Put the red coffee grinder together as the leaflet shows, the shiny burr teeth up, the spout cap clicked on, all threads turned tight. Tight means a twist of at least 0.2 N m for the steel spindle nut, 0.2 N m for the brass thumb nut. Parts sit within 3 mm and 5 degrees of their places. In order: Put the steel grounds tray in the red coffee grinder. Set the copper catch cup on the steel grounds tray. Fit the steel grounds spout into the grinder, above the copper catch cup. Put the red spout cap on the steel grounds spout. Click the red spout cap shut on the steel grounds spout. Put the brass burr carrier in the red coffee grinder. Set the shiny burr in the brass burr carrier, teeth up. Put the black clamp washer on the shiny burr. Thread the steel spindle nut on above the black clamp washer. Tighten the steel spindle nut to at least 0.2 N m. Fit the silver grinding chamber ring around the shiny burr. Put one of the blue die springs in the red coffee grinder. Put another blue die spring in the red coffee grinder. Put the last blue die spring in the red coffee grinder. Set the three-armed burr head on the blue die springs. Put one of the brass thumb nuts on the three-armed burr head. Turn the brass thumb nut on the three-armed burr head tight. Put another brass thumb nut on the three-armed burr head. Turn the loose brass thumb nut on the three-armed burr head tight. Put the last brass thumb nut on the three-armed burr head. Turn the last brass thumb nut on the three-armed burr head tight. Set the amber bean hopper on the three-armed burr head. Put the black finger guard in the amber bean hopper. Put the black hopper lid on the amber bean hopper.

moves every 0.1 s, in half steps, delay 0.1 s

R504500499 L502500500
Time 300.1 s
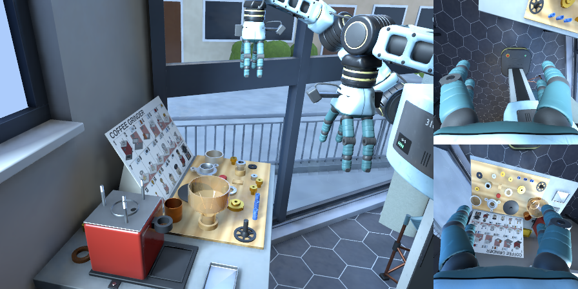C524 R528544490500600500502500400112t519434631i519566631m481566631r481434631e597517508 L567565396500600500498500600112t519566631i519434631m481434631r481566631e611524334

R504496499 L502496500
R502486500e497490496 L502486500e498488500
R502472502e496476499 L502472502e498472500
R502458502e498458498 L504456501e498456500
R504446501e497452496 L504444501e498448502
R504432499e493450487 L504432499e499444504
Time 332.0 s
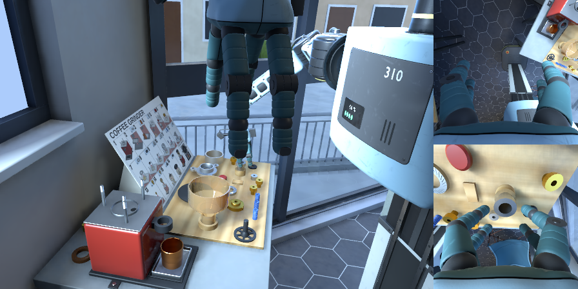C524 R532636517521598498511500599050t519467631i519533631m481533631r481467631e576531504 L508525327500600500482500598112t519566631i519434631m481434631r481566631e561484273

R504502497
Rt500506500i500494500m500494500r500506500
Rt500512500i500488500m500488500r500512500
Rt500512500m500488500r500512500
Rt500504499i500493499m500494499r500506499
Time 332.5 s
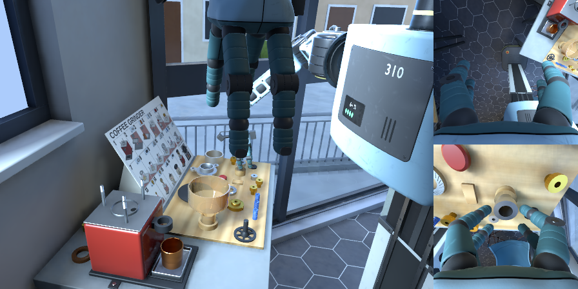C524 R532637516521598498511500599040t519472631i519528631m481528631r481472631e575530504 L508525327500600500482500598112t519566631i519434631m481434631r481566631e561483273

Rt500508497i500486496m500489497r500511497
Rt500513495i500478492m500483493r500518493
R502494500t500514495i500477491m500483493r500517493
R502480498t500516495i500474490m500486494r500514494
R502464498m500493498r500507498e516482499
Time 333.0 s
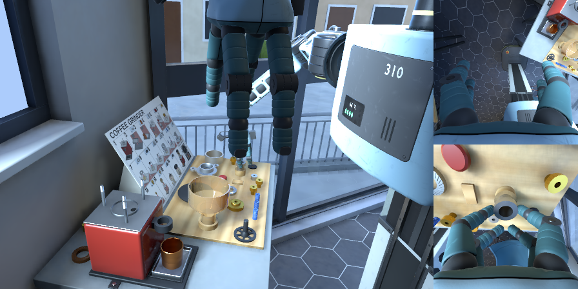C524 R532637517521598498511500599031t519477630i519524631m481508626r481492626e575530504 L508525327500600500482500598112t519566631i519434631m481434631r481566631e561483273

R502456498e516480501
R502456500e518480498
R502470500e518492497
R502480500e512498498
Re504500499
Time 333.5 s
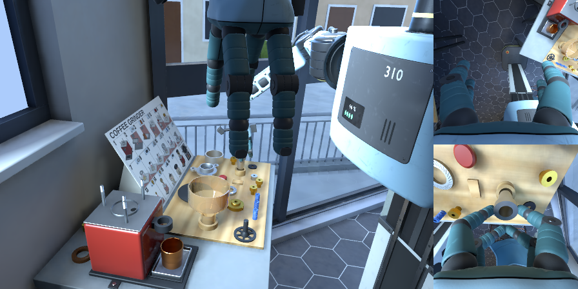C524 R532630517521598498511500599031t519477630i519524631m481506626r481494626e579527504 L508525327500600500482500598112t519566631i519434631m481434631r481566631e561484273

hold
hold
hold
R498466490
R492432479
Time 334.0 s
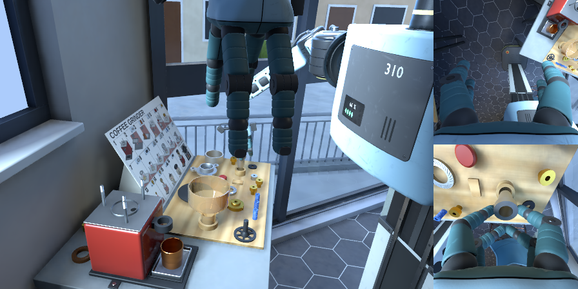C524 R532629517521598498511500599031t519477630i519524631m481506626r481494626e579527504 L508525327500600500482500598112t519566631i519434631m481434631r481566631e561483273

R481406455500502500500
R468400433
R456410411500502500500e504494497
R449424396e486502503
R445442386500502498500e465508507
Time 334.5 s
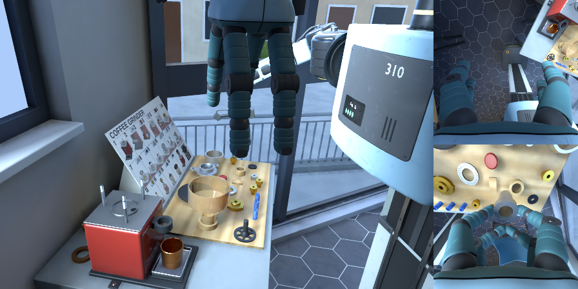C524 R527612507520598498512500599031t519477630i519524631m481506626r481494626e584524503 L508525327500600500482500598112t519566631i519434631m481434631r481566631e561483273

R442452381500504498500e445510511
R439460377
R438466374500504500500
R438472374
R440476371500504500500
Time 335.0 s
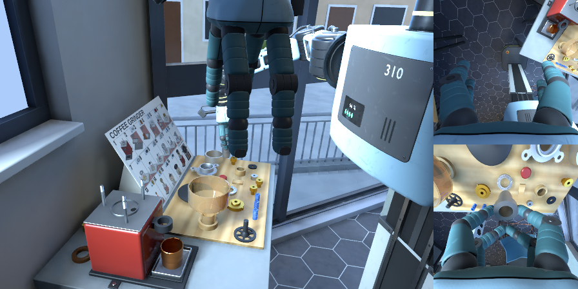C524 R515602482521598498514499599031t519477630i519524631m481506626r481494626e573526504 L508525327500600500482500598112t519566631i519434631m481434631r481566631e561483273

R438480374
R440480371
R438482374500504500500
R440482371
R440486371
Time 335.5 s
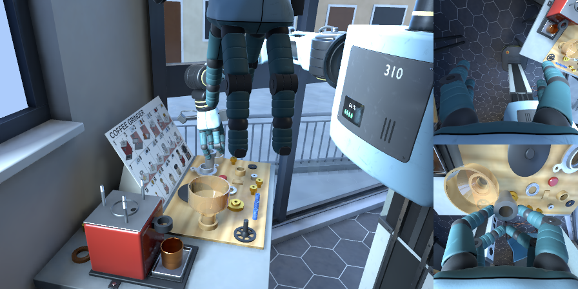C524 R503599458521598499516498599031t519477630i519524631m481506626r481494626e549527502 L508525327500600500482500598112t519566631i519434631m481434631r481566631e561483273

R440488371498502500500e378496438
R440492371498504502500
R442494371500504502500
R444500370
R444506370
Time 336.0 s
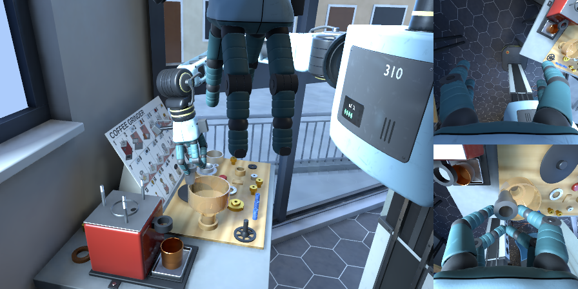C524 R489596429522598499518497598031t519477630i519524631m481506626r481494626e524527488 L508525327500600500482500598112t519566631i519434631m481434631r481566631e561483273

R447512374
R451518383
R465528413
R477534447498502502500
R491528477
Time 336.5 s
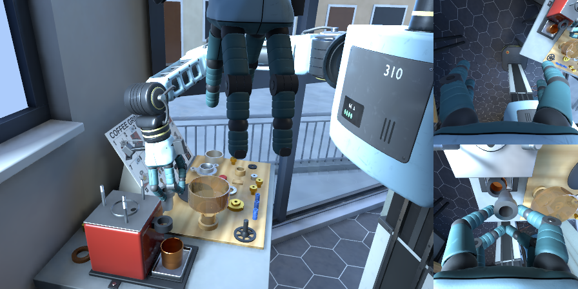C524 R478599403522597499518497598031t519477630i519524631m481506626r481494626e507530467 L508525327500600500482500598112t519566631i519434631m481434631r481566631e561483273

hold
hold
hold
hold
hold
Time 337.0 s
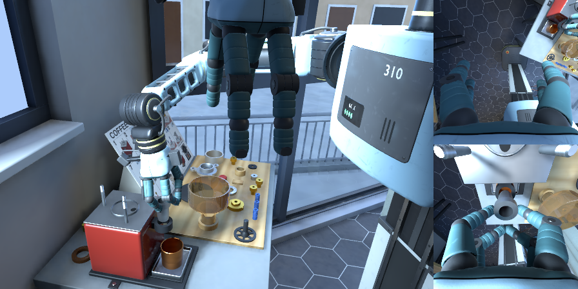C524 R477603400522598498519498598031t519477630i519524631m481506626r481494626e506532464 L508525327500600500482500598112t519566631i519434631m481434631r481566631e561483273

R500500502
R501502504
R501506504
R502512502
R502516500
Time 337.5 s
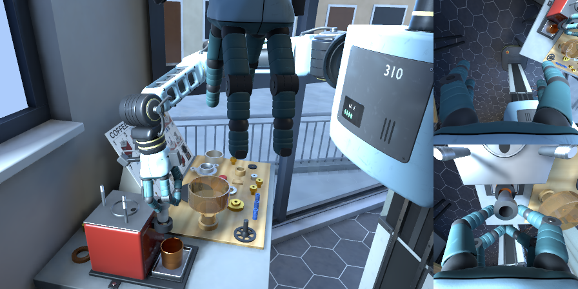C524 R477603401522598498519498598031t519477630i519524631m481506626r481494626e506532464 L508525327500600500482500598112t519566631i519434631m481434631r481566631e561483273

R502516500
hold
R502504502
hold
hold
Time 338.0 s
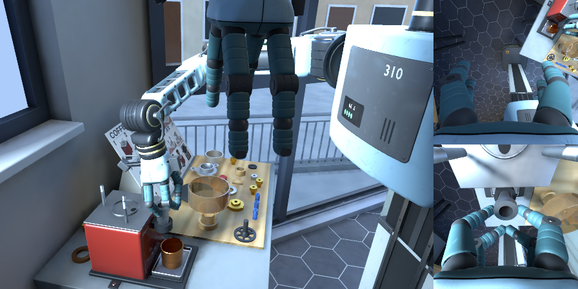C524 R477607401522598498519498598031t519477630i519524631m481506626r481494626e506533464 L508525327500600500482500598112t519566631i519434631m481434631r481566631e561483273

R502498500
hold
R502510500i500473489m500494497r500506497
R502530500
R502542500
R502542500
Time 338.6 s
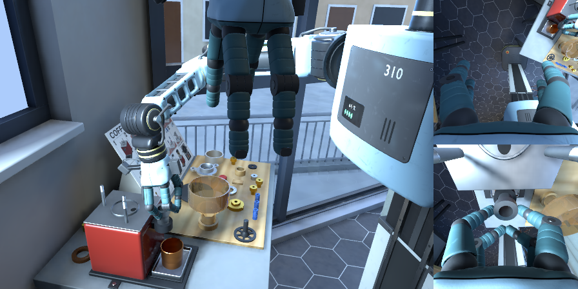C524 R477610401522598498519497598031t519477630i519524631m481506626r481494626e506534463 L508525327500600500482500598112t519566631i519434631m481434631r481566631e561483273

R502530502t500508499i500485496m500497499r500503499
R502518502t500499500i500499500m500500501r500500501
Rt500498500i500502500m500502500r500498500
Rt500496500i500504500m500504500r500496500
Rt500491500i500509500m500516502r500483502
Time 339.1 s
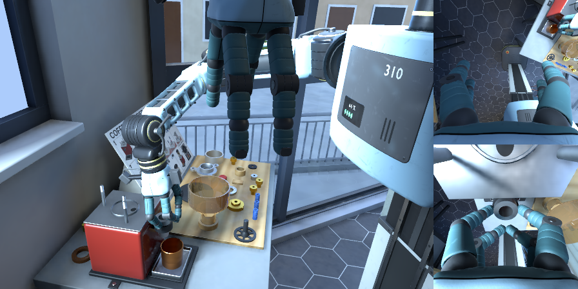C524 R477615401522598498519498598034t519475631i519525631m481508627r481493627e506537462 L508525327500600500482500598112t519566631i519434631m481434631r481566631e561483273

Rt500489500i500509500m500519504r500480504
Rt500494500i500504500m500518504r500482504
Rt500501500m500512502r500489502
Rm500507501r500493501
hold
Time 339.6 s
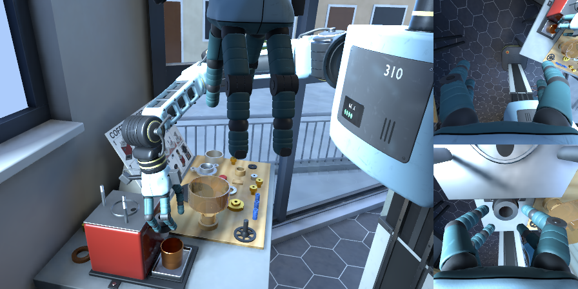C524 R477615401521598498519498598050t519467631i519533631m481529630r481471631e506537462 L508525327500600500482500598112t519566631i519434631m481434631r481566631e561483273

hold
R504474509i500499499m500499500r500501500
R507452523t500505499i500491498m500492499r500509499
R513446557t500501500i500499500m500499500r500501500e523466555
R522456591t500507499i500489498m500490498r500510498
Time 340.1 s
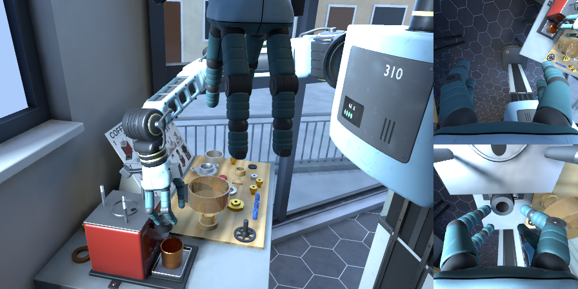C524 R477610403521598498519498598042t519470630i519529630m481527630r481473631e507535464 L508525327500600500482500598112t519566631i519434631m481434631r481566631e561483273

R527474619t500499501i500502501m500503501r500497501
R530486633
R535496636
R539502635500500498500r500497500
R546506632500502500500
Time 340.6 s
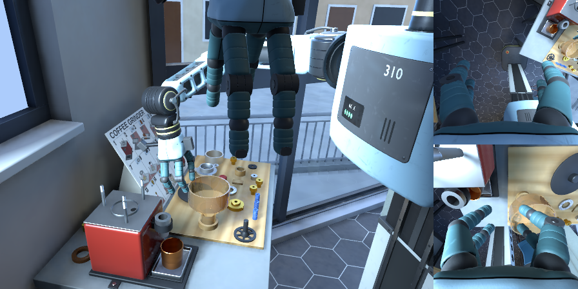C524 R482606428521598498519498598043t519470631i519529631m481529631r481471631e518530482 L508525327500600500482500598112t519566631i519434631m481434631r481566631e561483273

R550510629
R554514628500502500500
R556518628
R559522625500502498500
R563524622
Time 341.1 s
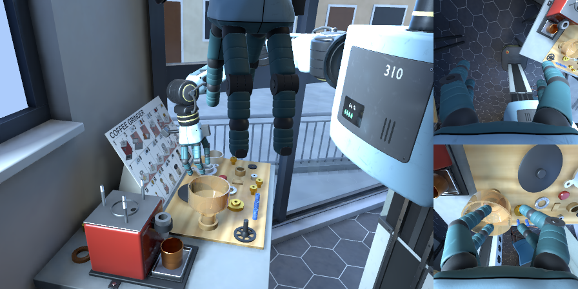C524 R492609456520598496521500598044t519470631i519530631m481530631r481470631e538529498 L508525327500600500482500598112t519566631i519434631m481434631r481566631e561483273

R562524620500502500500
R562528620
R562534618502504500500
R561542614e562492506
R560554608500502500500e545496503
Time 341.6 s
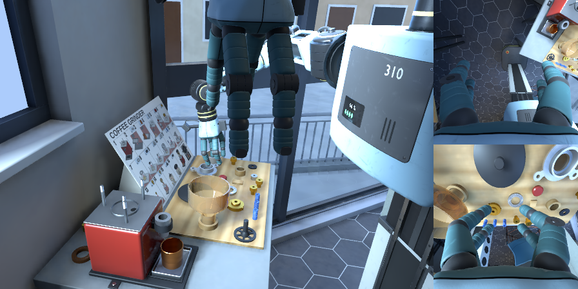C524 R504615481520598495522500597044t519470631i519530631m481530631r481470631e557527504 L508525327500600500482500598112t519566631i519434631m481434631r481566631e561483273

R554568599500502502500e529500500
R547584583e500506498
R535594564e473512497
R522588539
R512572520
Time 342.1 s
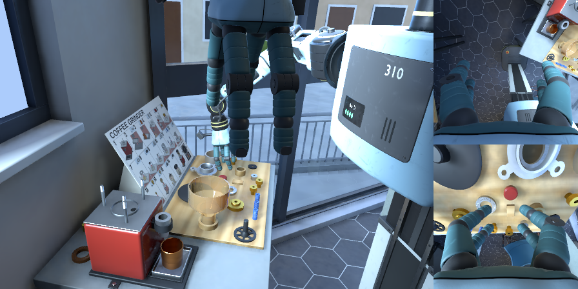C524 R514632500520598494524501597044t519470631i519530631m481530631r481470631e561527504 L508525327500600500482500598112t519566631i519434631m481434631r481566631e561483273

R505544505
hold
hold
hold
hold
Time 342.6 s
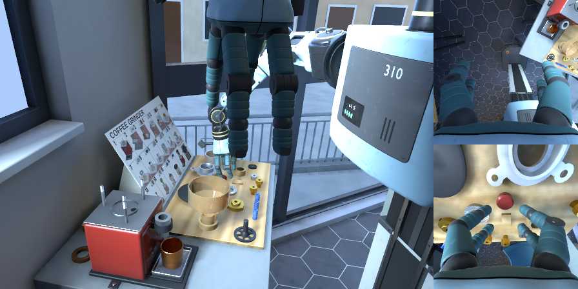C524 R515639502520598495524500597044t519470631i519530631m481530631r481470631e556529503 L508525327500600500482500598112t519566631i519434631m481434631r481566631e561483273

hold
hold
hold
R501498496
hold
hold
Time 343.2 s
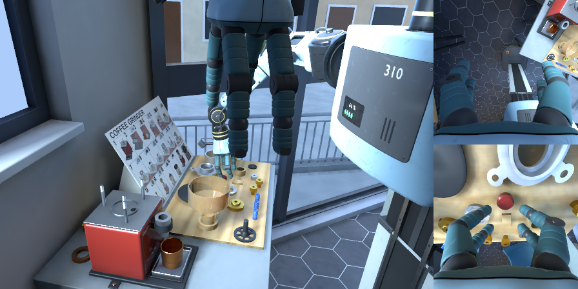C524 R515639502520598495524500597044t519470631i519530631m481530631r481470631e556529503 L508525327500600500482500598112t519566631i519434631m481434631r481566631e561483273

hold
R502510498
R502522498
R504532499
R504532499
R502522500500500500500
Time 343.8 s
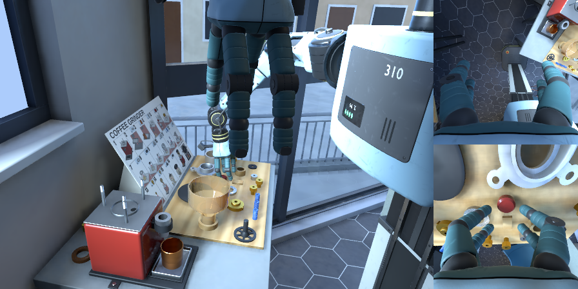C524 R515643501520598495524500597044t519470631i519530631m481530631r481470631e553530503 L508525327500600500482500598112t519566631i519434631m481434631r481566631e561483273

hold
hold
Rt500506500i500494500m500494500r500506500
Rt500512500i500488500m500488500r500512500
Rt500512500i500488500m500488500r500512500
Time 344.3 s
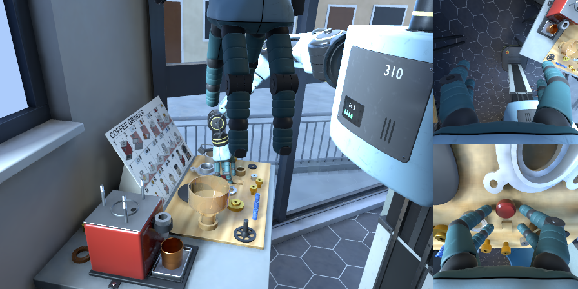C524 R515646501520598495524500597044t519470631i519530631m481530631r481470631e551531502 L508525327500600500482500598112t519566631i519434631m481434631r481566631e561483273

Rt500504499i500494499m500494499r500505499
Rt500505497i500490496m500492496r500507497
Rt500509496i500484494m500488495r500511495
R504496497
R504480497t500510497i500485495r500508498
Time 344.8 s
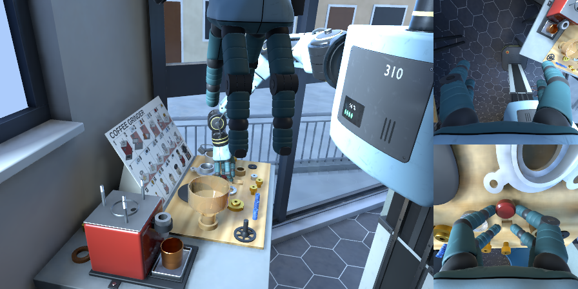C524 R515646501520598495524500597027t519478631i519522631m481516629r481483629e551531502 L508525327500600500482500598112t519566631i519434631m481434631r481566631e561483273

R502466498r500504499
R502468500
hold
hold
hold
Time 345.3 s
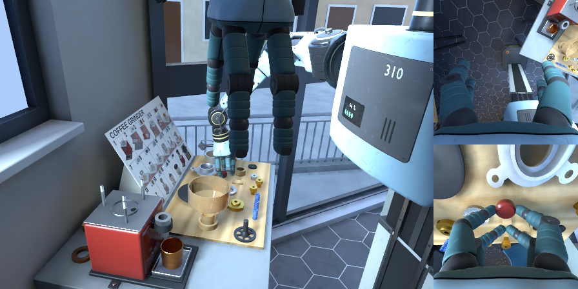C524 R515641501520598495524500597027t519479630i519521631m481507627r481492626e555530503 L508525327500600500482500598112t519566631i519434631m481434631r481566631e561483273

hold
R495470485
R488442470
R475420446500502500500
R465416427
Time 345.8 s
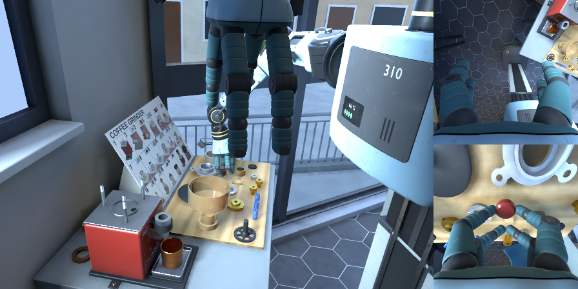C524 R514637499520598495524500597027t519479630i519521631m481507627r481492626e557529503 L508525327500600500482500598112t519566631i519434631m481434631r481566631e561483273

R456418411
R452422401500502498500
R451428396500504498500
R452434393
R452440389500504498500
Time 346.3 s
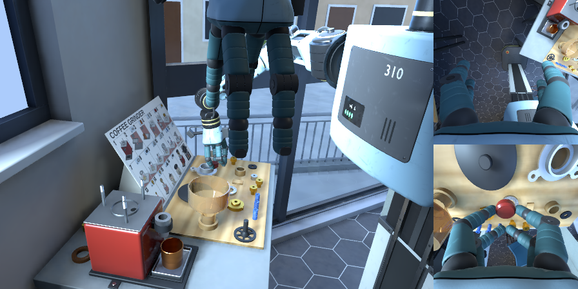C524 R506622484520598495525500597027t519479630i519521631m481507627r481492626e557527504 L508525327500600500482500598112t519566631i519434631m481434631r481566631e561483273

R453446387
R454452383500504498500
R456458380
R456464378500504500500e411502464
R457470376
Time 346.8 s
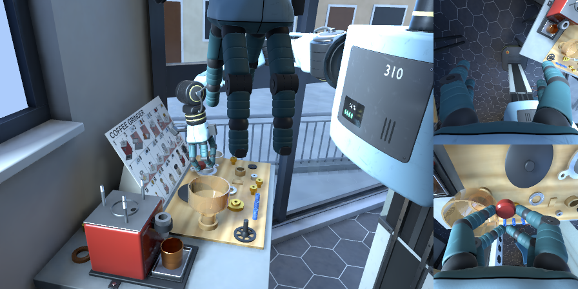C524 R496610461521598495528499596027t519479630i519521631m481507627r481492626e544529500 L508525327500600500482500598112t519566631i519434631m481434631r481566631e561483273

R459476376
R461482375500502500500
R461486373500504500500
R463488373e411504422
R463490373e416502415
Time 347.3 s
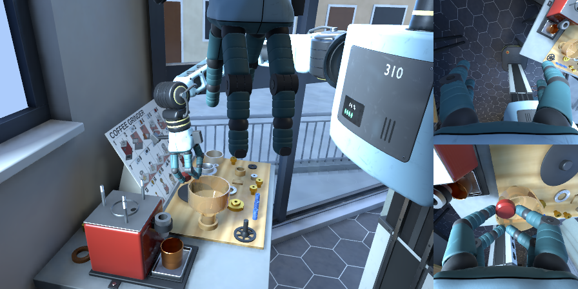C524 R486605432522598495529498596027t519479630i519521631m481507627r481492626e524530488 L508525327500600500482500598112t519566631i519434631m481434631r481566631e561483273

R463492375498504500500
R466498380
R469504392
R479518423
R489528455
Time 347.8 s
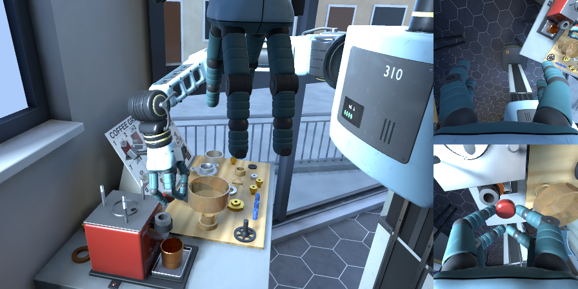C524 R478604406522597495532498595027t519479630i519521631m481507627r481492626e509531470 L508525327500600500482500598112t519566631i519434631m481434631r481566631e561483273

R497526484
R502514498500500502500
R502506502500500502500
hold
R502500500
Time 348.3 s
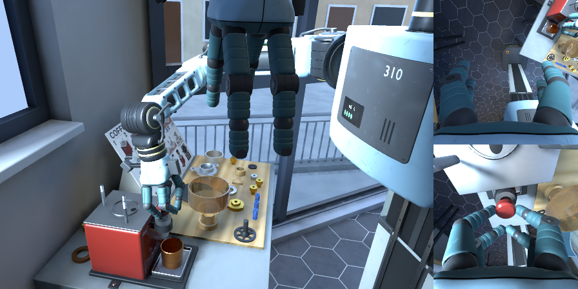C524 R477608400522597495532498595027t519479630i519521631m481507627r481492626e506533464 L508525327500600500482500598112t519566631i519434631m481434631r481566631e561483273

hold
hold
hold
R503498504
hold
hold
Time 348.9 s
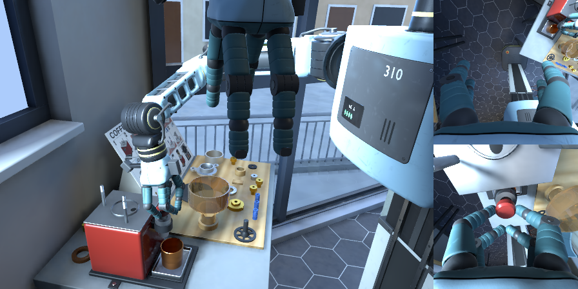C524 R477608400521598495532498595027t519479630i519521631m481507627r481492626e506534464 L508525327500600500482500598112t519566631i519434631m481434631r481566631e561483273

hold
R502506502
R502512502
R502516502
R502516502
hold
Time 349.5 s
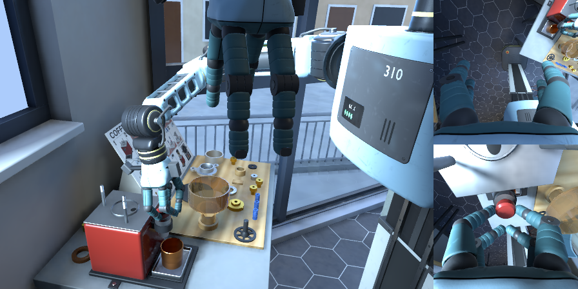C524 R477610400522597495532498595027t519479630i519521631m481507627r481492626e506534464 L508525327500600500482500598112t519566631i519434631m481434631r481566631e561483273

R502506500
hold
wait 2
Rt500507498i500488496
Rt500502500i500496499
Rt500499500i500501500m500501500r500499500
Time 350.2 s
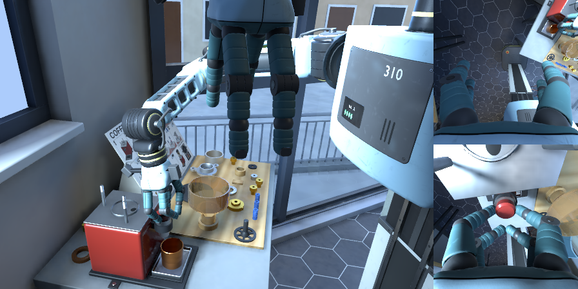C524 R477612400522598495532498595027t519479630i519521631m481507627r481492626e506535464 L508525327500600500482500598112t519566631i519434631m481434631r481566631e561483273

Rt500497500i500503500m500503500r500497500
Rt500495500i500505500m500506501r500494501
Rt500493500i500507500m500515503r500486503
Rt500497500i500504500m500515503r500485503
Ri500501500m500513503r500487503
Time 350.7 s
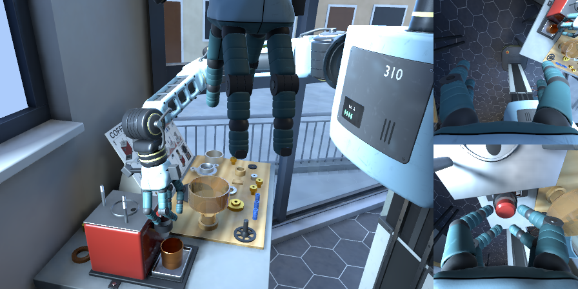C524 R477611400521598495532498595038t519473631i519527631m481514628r481486628e506535464 L508525327500600500482500598112t519566631i519434631m481434631r481566631e561483273

Rm500508502r500492502
hold
Rm500503501r500497501
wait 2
R502480502
R502466502t500505500i500494500m500494500r500506500
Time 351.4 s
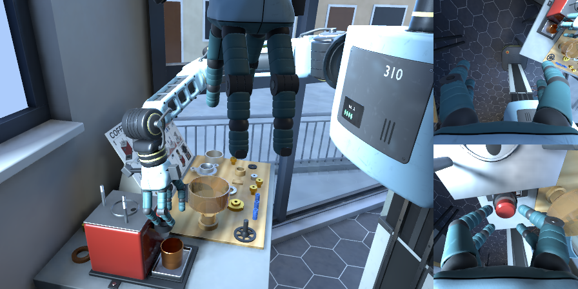C524 R477611400521598495532498595040t519472631i519528631m481528631r481472631e506535464 L508525327500600500482500598112t519566631i519434631m481434631r481566631e561483273

R502466502t500511500i500488500m500488500r500512500
Rt500511500i500488500m500488500r500512500
Rt500506500i500495500m500495500r500505500
Rt500508497i500487495m500487495r500513495
Rt500504500i500496500m500496500r500504500
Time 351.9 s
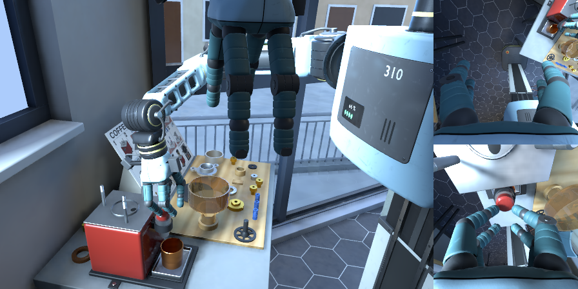C524 R477607401521598495532498595018t519483631i519517631m481517631r481483631e507533465 L508525327500600500482500598112t519566631i519434631m481434631r481566631e561483273

Rt500509497i500485494m500485494r500515494
Rt500500502i500502502m500502502r500498502
Rt500507498i500489496m500489496r500511496
Rt500496502i500505503m500504503r500495503
R502500500t500497501i500506502m500505502r500495502
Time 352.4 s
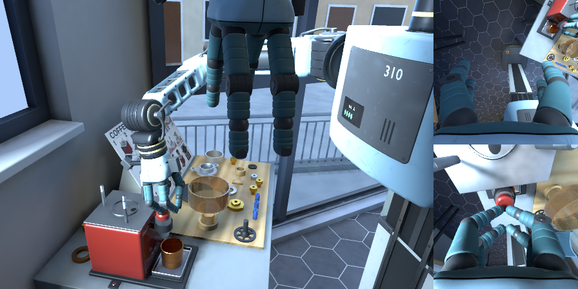C524 R477607401521598495532498595002t519489630i519508629m481508629r481492629e507533465 L508525327500600500482500598112t519566631i519434631m481434631r481566631e561483273

R502504500i500507503m500506502r500494502
R502510500
R502516500
R502518500
hold
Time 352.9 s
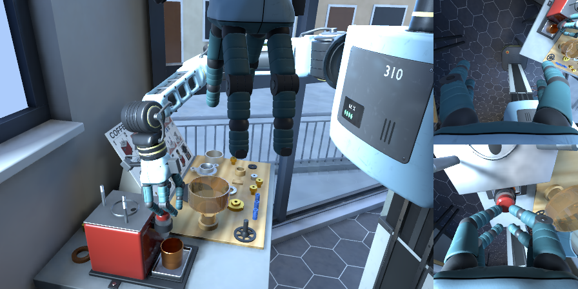C524 R477608400521598495532498595010t519487631i519513631m481512631r481488631e506533465 L508525327500600500482500598112t519566631i519434631m481434631r481566631e561483273

hold
Rt500500501
hold
hold
R505490507t500486500i500512500m500513500r500487500
R509468517500498498500t500471499i500526499m500524500r500477500
